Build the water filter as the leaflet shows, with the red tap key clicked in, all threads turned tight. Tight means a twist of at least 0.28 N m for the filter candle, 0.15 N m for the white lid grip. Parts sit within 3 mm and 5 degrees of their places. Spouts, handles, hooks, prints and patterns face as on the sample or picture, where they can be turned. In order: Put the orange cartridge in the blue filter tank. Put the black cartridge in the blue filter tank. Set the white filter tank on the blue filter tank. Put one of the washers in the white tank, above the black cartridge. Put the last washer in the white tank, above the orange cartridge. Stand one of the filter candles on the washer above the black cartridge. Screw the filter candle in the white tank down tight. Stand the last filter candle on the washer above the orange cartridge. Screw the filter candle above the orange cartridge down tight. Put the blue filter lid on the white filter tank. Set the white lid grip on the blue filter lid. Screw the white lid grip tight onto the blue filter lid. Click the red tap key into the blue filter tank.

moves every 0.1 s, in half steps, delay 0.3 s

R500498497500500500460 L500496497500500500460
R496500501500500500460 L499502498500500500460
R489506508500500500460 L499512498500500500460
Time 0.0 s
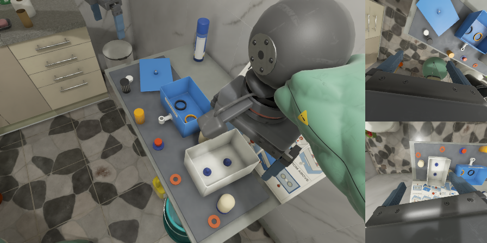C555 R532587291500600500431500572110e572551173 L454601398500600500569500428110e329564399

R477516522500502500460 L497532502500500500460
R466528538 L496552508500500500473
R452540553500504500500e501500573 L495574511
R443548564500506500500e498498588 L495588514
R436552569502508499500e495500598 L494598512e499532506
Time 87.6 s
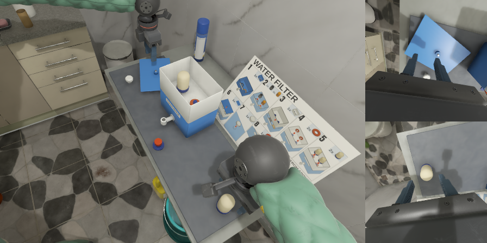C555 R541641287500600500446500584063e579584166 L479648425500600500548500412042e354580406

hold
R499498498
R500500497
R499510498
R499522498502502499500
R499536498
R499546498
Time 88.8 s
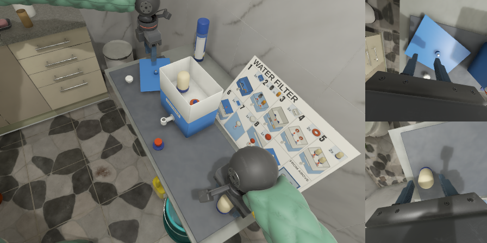C555 R541653287500600500446500584063e579589167 L479648425500600500548500412042e354580406

R499510498
hold
R499498498500500500460
R499498498500500500460
R500498497500500500460
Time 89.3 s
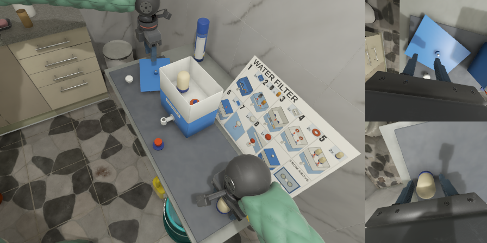C555 R541660287500600500446500584063e579592167 L479648425500600500548500412042e354580406

R500496497500500500460
R499496498500502500490
R499496498500500500490
R499496498502500499490
hold
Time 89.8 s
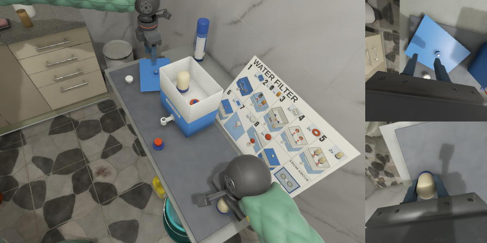C555 R541660287500600500446500584039e579592167 L479648425500600500548500412042e354580406

R499496498500500500500
hold
hold
R500486500
R499470498
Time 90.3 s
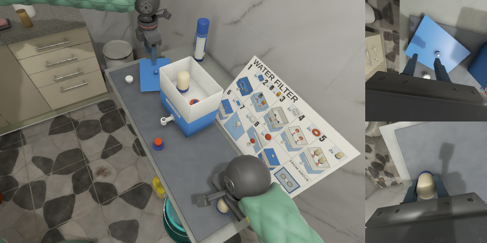C555 R541660287500600500447500585039e579592167 L479648425500600500548500412042e354580406

R499446498500496500500
R499422498500490500500e500470503
R498402501500484500500e497458510
R496390508500480500500e497456517
R490390527500474500500e499460540
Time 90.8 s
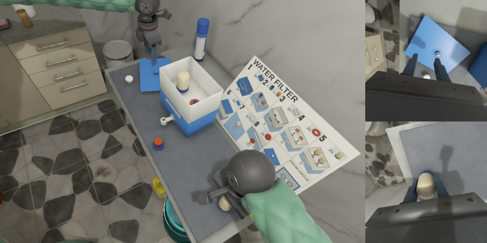C555 R541652287500600500445500583039e579590167 L479648425500600500548500412042e354580406

R485400551500470500500e501460566
R478424575500468500500e501468596
R473446592500466500500e499476610
R467460601500464500500e494480621
R467466604502464499500e490484621
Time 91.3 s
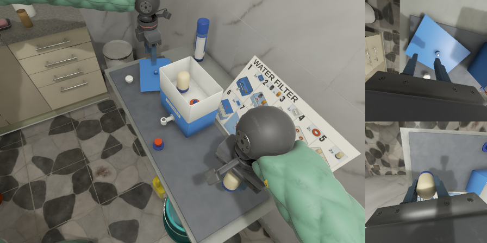C555 R539626295500600500428500569039e579578173 L479647425500600500548500413042e354580406

R468466605502464499500e486488619
R468468602502466499500e480492619
R468468602502468499500e474492618
R468468602502468499500e471494613
R469466604503472500500e465494612
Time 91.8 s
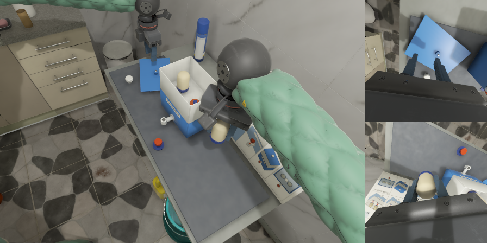C555 R532618319500600500411500546039e577571201 L479648425500600500548500412042e354580406

R470468601501476502500e461494610
R472474594500482500500
R474484586502486499500
R482506557
R493520528
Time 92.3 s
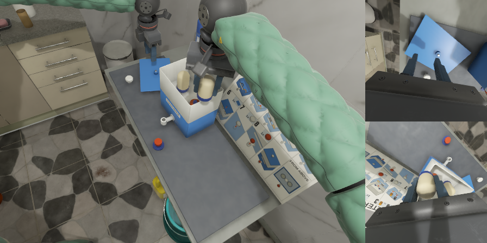C555 R523610350499600500402499518039e569568229 L479648425500600500548500413042e354580406

R499520506
R500510497
hold
hold
R499496498
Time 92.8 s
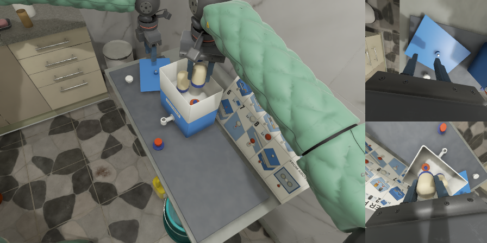C555 R520613361500600500401500514039e564569242 L479648425500600500548500412042e354579406

hold
hold
hold
hold
hold
R501496494
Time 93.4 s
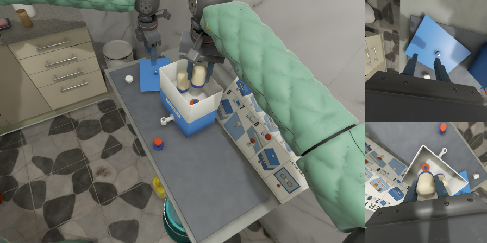C555 R520613361500600500401500514039e564569242 L479648425500600500548500413042e354579406

hold
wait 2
R499504498
R500516497
R500534497500498500500
R500546497
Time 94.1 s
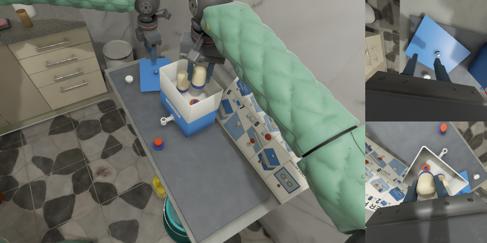C555 R520613360500600500401500514039e564569242 L479648425500600500548500412042e354579406

R500554497e501532509
R501554494
R499544496
R499528496
R500520497
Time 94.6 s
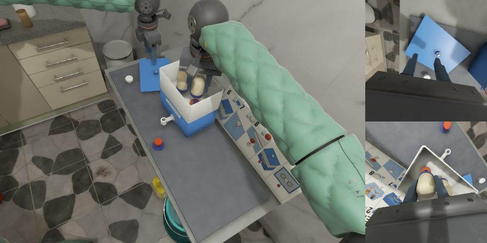C555 R520623361500600500401500513039e565574242 L479648425500600500548500412042e354580406

R500514497
R500508497
R499502498500500500500
R499502498
hold
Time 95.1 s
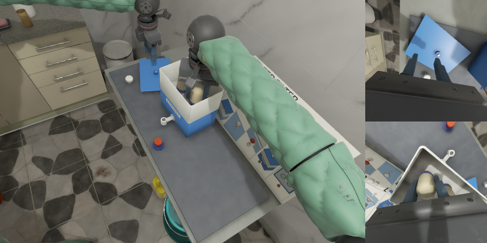C555 R520632360500600500401500513039e566578242 L479648425500600500548500412042e354580406

hold
R500502497503546500500
R500502497503592500500
R500502497502616499500e496494505
R502502499502618499500
R502502499502616499500
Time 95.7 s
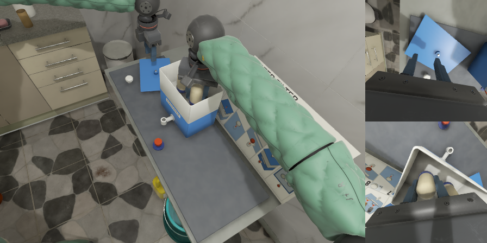C555 R520632360500600499406500533039e566578242 L479648425500600500548500412042e354580406

R500502497502616499500e494492509
R500502497502616499500
R502502496502616499500
R502502496500618500500e493490510
R501502494499616498500
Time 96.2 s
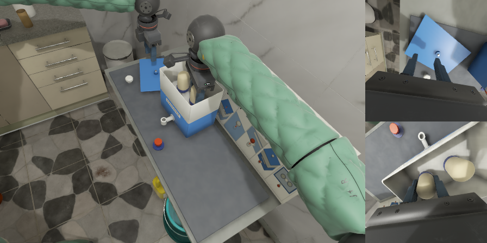C555 R520632360500600500481500598039e565575242 L479648425500600500548500412042e354580406

R501502494499614498500
R501502494499616498500
R501502494499616498500e491486511
R501502494499616498500
R501502494500616500500
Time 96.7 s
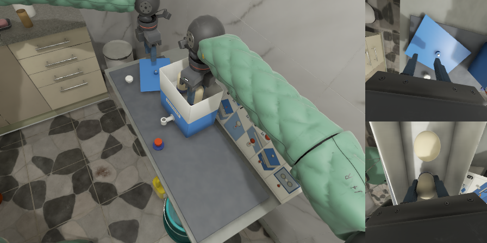C555 R520633361499600500575500566039e565570242 L479648425500600500548500413042e354580406

R501502494498618501500e489484513
R500502493498618501500
R498502494498618501500
R498502494498616501500
R498502494498616501500e488486514
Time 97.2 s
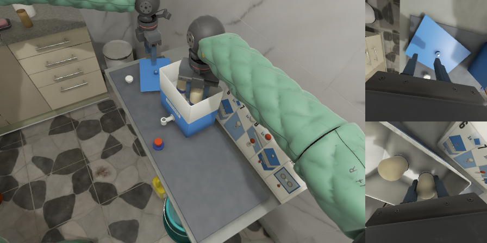C555 R521633361500600501595500467039e563564241 L479648425500600500548500412042e354580406

R498502494498616501500
R498502494498614501500
R496502495500616503500e485480513
R498502497501610502500
R498502497501572502500
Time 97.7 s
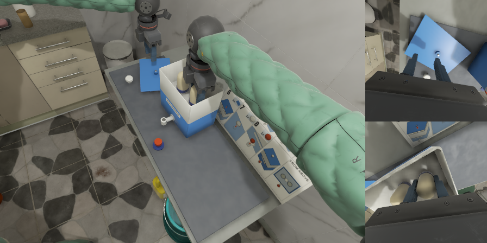C555 R521633360501600500520500402039e561556241 L479648425500600500548500412042e354580406

hold
hold
hold
R500496497500500500500
hold
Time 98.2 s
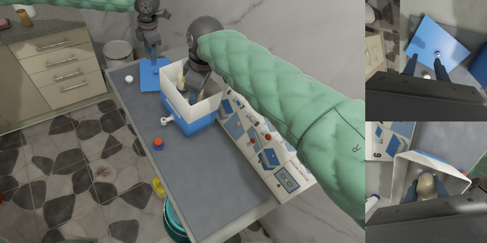C555 R521633360501600500459500409039e558550242 L479648425500600500548500412042e354580406

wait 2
R498500497500498500511
R498502497501492502500
R498502497501464502500
R499500498500434500500
R499498498500412500500
R500496497500398500500
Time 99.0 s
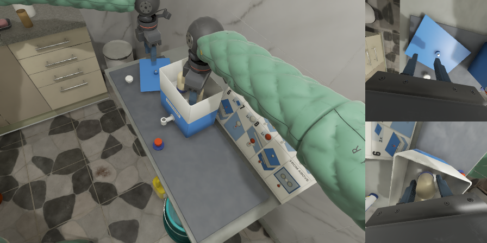C555 R521633360500600500464500407050e558551242 L479648425500600500548500412042e354580406

R500496497500390500500e508538511
R499496496500388500500
R500496497500390500500
R500498497500388500500
R499498498500390500500e504534512
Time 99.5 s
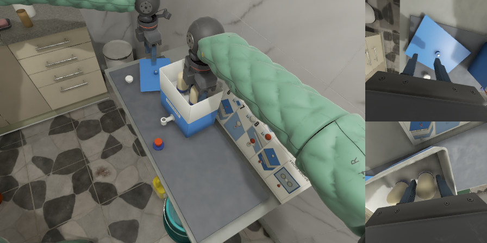C555 R520633360500600500547500412050e561558242 L479648425500600500548500412042e354580406

R500496497500390500500
R499496496500390500500
R500498497501390502500e503532510
R499496498501390502500
R499496498500390500500
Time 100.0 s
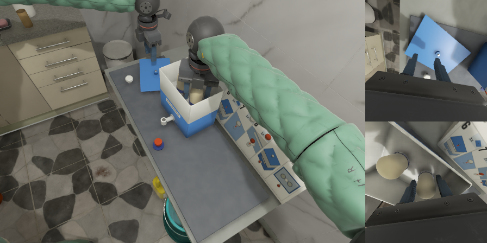C555 R521633360500600499600500493050e563564242 L479648425500600500548500412042e354580406

R498496497500388500500
R500496497500388500500e499524513
R500498497500390500500
R500496497501392502500
R500496497501390502500
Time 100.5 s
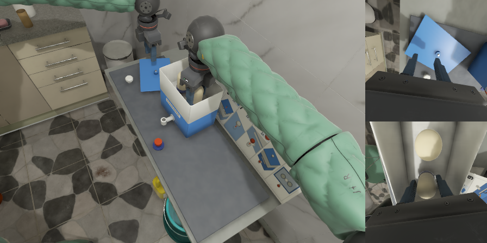C555 R520633360500600499567500574050e565570242 L479648425500600500548500412042e354580406

R500496497500390500500e500526510
R499498498502390499500
R499496498500398500460
R500496497500434500460
R500496497500482500460
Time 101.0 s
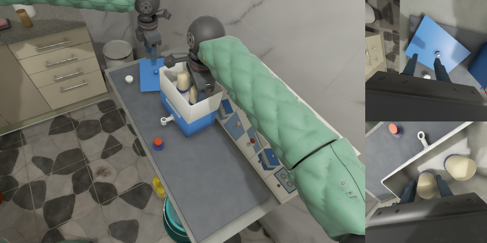C555 R521633360500600500465500594050e566575242 L479648425500600500548500412042e354580406

R499498496500522500460e496500508
R499498496500550500490
R500498497500580500490
R500498497500604500490
R500498497500612500500e493490510
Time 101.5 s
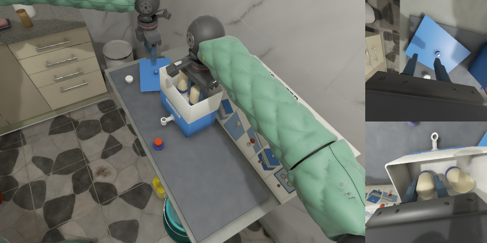C555 R520633360500600500441500580039e566576242 L479648425500600500548500412042e354580406

R500498497500612500500
R499498496500618500500
R499498496500614500500
R500498497500614500500e491484511
R500498497500610500500
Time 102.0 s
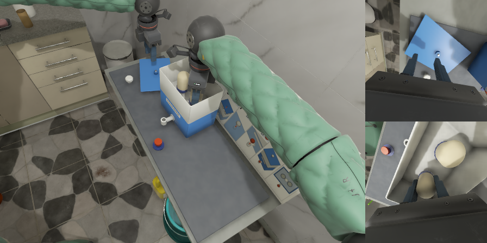C555 R520633360500600500530500595039e565572242 L479648425500600500548500412042e354580406

R499498496500586500500
R499498496500556500500
R500498497500542500500
R499498496500538500500
R499498496500538500500
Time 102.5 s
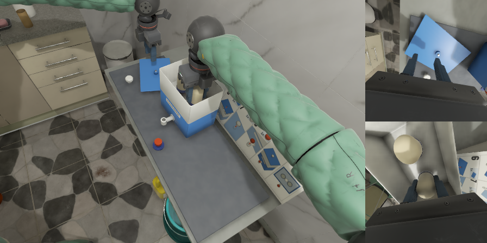C555 R520633360500600500593500536039e564568241 L479648425500600500548500413042e354580406

R500498497500544500500
R500498497500568500500e492494513
R499498496500596500500
R499498496500612500500
R500498497500614500500e488484514
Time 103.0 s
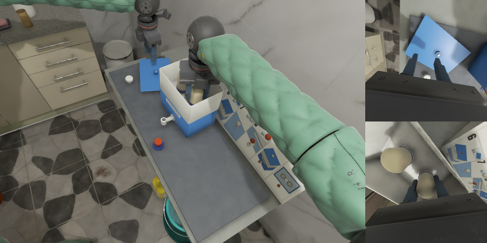C555 R520633360500600500600500498039e564566241 L479648425500600500548500412042e354580406

R500498497500614500500
R499498496500616500500
R499498496500614500500e487480512
R500498497500614500500
R500498497500616500500
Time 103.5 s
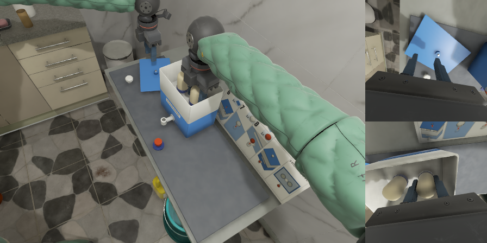C555 R520633360500600500551500414039e562559241 L479648425500600500548500412042e354580406

R500498497500610500500
R500498497500568500500
R500498497500526500500
hold
hold
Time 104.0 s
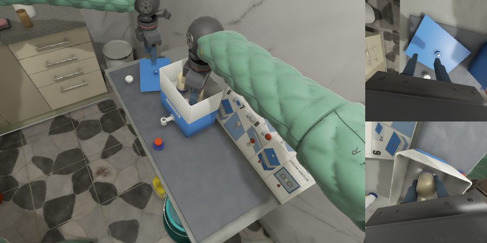C555 R521633360500600500456500410039e559552242 L479648425500600500548500412042e354580406

R499498496500498500511
R499498496500490500500
R500498497500464500500e501518512
R500498497500434500500
R499496498500408500500
R499498498500394500500
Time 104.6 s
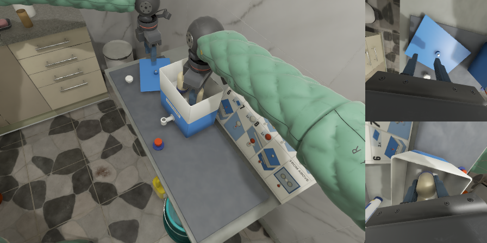C555 R520633360500600500454500411047e559551242 L479648425500600500548500412042e354580406

R500498497500388500500
R499496496500386500500e509538509
R500496497501384502500
R499496498500386500500
R500498497500386500500e504534512
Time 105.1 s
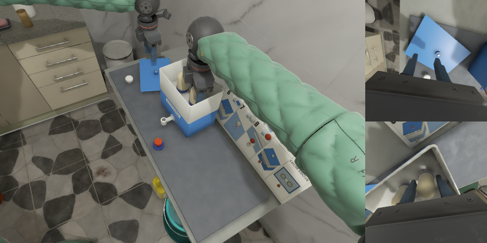C555 R521633360500600500532500405050e561558242 L479648425500600500548500412042e354580406

R499498498500386500500
R500498497501388502500
R500498497501388502500
R500496497500390500500e501528512
R498498497500386500500
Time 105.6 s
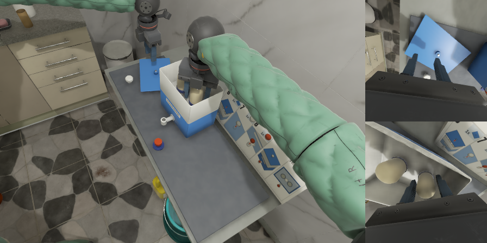C555 R521633360500600499598500479050e563564242 L479648425500600500548500412042e354580406

R499496498502386499500
R500496497500386500500e501528512
R500498497500386500500
R499498498500386500500
R500498497500386500500e500526510
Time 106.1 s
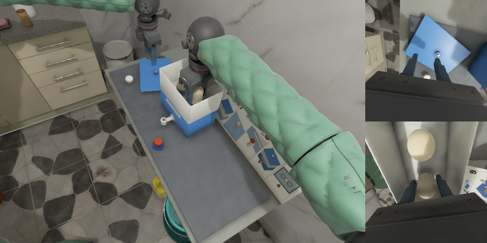C555 R520633360500600500569500572050e565570242 L479648425500600500548500412042e354580406

R500496497500386500500
R499496498500386500500
R498498497500394500460
R500498497500434500460
R500496497500480500460
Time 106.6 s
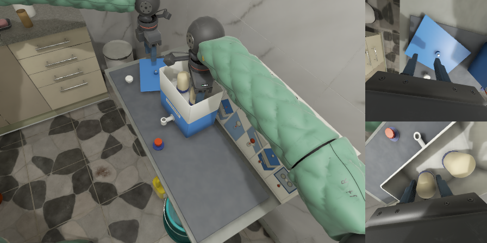C555 R521633360500600500484500599050e566575242 L479648425500600500548500412042e354580406

R500496497500522500490e496500508
R500496497500550500490
R500496497500578500490
R500496497500602500500
R500498497500614500500e495490506
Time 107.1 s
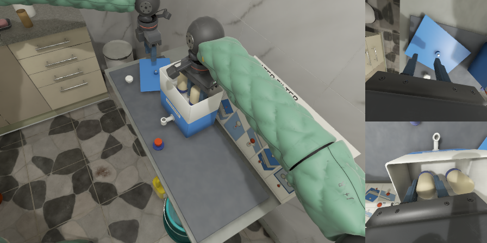C555 R520633360500600500433500574039e566577242 L479648425500600500548500412042e354580406

R499498496500616500500
R499496496500614500500
R500496497500614500500e493490510
R500496497500614500500
R499498496500616500500
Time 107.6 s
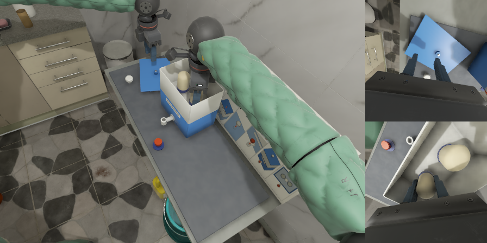C555 R520633360500600500519500598039e565573242 L479648425500600500548500413042e354580406

R499496496500616500500e491484509
R499496496500616500500
R499496496500616500500
R499496496500616500500
R499498496500614500500
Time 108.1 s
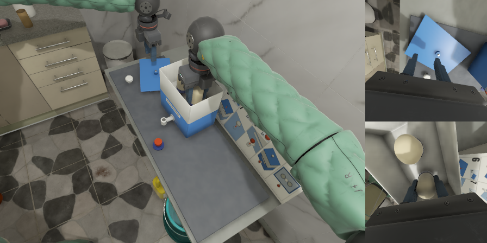C555 R520633360500600500590500543039e564568242 L479648425500600500548500412042e354580406

R499498496500616500500e488482514
R499496496500614500500
R499496496500616500500
R499498496500616500500
R499498496500616500500e485478513
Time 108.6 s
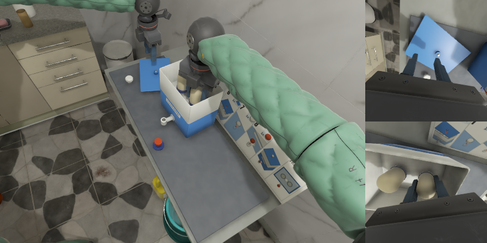C555 R521634360500600500583500444039e563562241 L479648425500600500548500412042e354580406

R498496497500616500500
R498496497500606500500
R499496498500570500500
hold
R500496497500504500500
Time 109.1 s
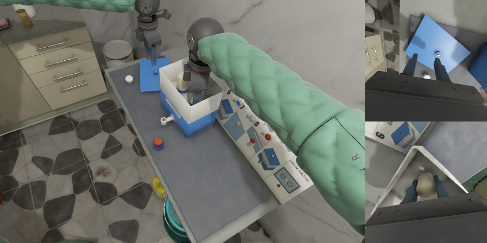C555 R521634360500600500482500402039e560554242 L479648425500600500548500412042e354580406

hold
R499496496500500500510
R499496496500498500500
R499496498500490500500
R499496498500464500500
R500498497500434500500
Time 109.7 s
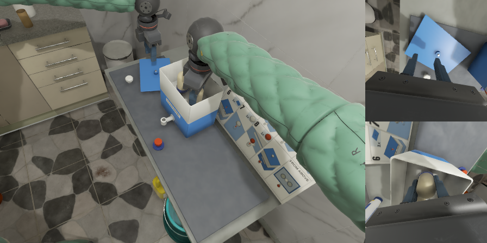C555 R521634360500600500453500412039e559552242 L479648425500600500548500412042e354580406

R500498497500408500500e508536511
R500498497500394500500
R500496497500390500500
R500498497500388500500
R500496497500388500500e505534511
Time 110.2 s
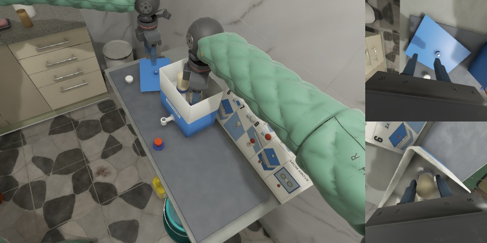C555 R520634360500600500485500401049e560555242 L479648425500600500548500413042e354580406

R499498496500386500500
R499496498501386502500
R500498497500388500500
R500498497500388500500e503530510
R499498498500388500500
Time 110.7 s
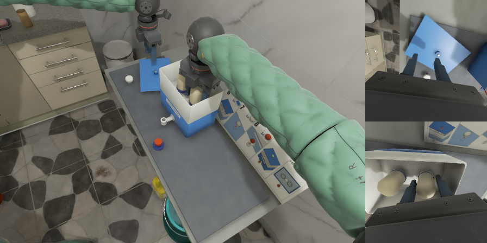C555 R520633360500600500582500442049e563562242 L479648425500600500548500412042e354580406

R499496498501388502500
R498498497501388502500e503530508
R500498497502388499500
R500498497502388499500
R500498497500386500500
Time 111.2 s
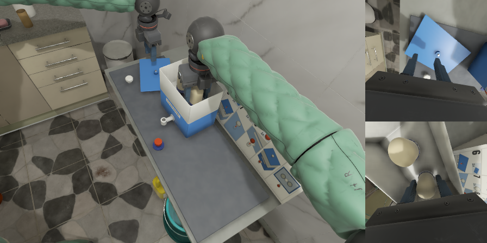C555 R520634360500600499591500540049e564569242 L479648425500600500548500412042e354580406

R500496497500386500500e500524510
R500496497500388500500
R500496497500386500500
R499498498500386500500
R499498498500388500500e498522511
